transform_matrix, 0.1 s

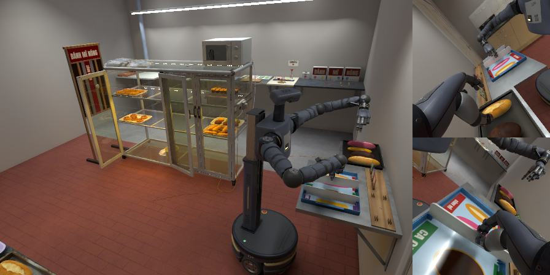R 427 -78 73, 1 9 -100, -16 98 9, 0, tips 14 40 125, 23 55 126, 6 54 126, -10 43 56, -22 42 51. L 486 392 231, 4 -25 -97, -14 96 -26, 68, tips 15 -5 124, 24 -88 126, 6 -88 125, -10 -40 66, -21 -39 60. Base. Camera 564 -1518 959, -53 73 -42, 82 57 -5
right matrix: -0.987 -0.162 0.005 0.427 -0.161 0.982 0.094 -0.078 -0.020 0.092 -0.996 0.073; gripper: 0.000; thumb: 0.014 0.040 0.125; index: 0.023 0.055 0.126; middle: 0.006 0.054 0.126; ring: -0.010 0.043 0.056; little: -0.022 0.042 0.051
left matrix: -0.989 -0.141 0.039 0.486 -0.147 0.956 -0.254 0.392 -0.001 -0.257 -0.966 0.231; gripper: 0.068; thumb: 0.015 -0.005 0.124; index: 0.024 -0.088 0.126; middle: 0.006 -0.088 0.125; ring: -0.010 -0.040 0.066; little: -0.021 -0.039 0.060
base: 0.000 0.000 0.000

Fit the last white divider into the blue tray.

right matrix: -0.987 -0.161 -0.011 0.427 -0.161 0.983 0.087 -0.078 -0.003 0.087 -0.996 0.068; thumb: 0.014 0.054 0.120; index: 0.022 0.047 0.123; middle: 0.005 0.046 0.122; ring: -0.011 0.042 0.056; little: -0.022 0.041 0.051
left index: 0.024 -0.087 0.126; ring: -0.010 -0.039 0.066
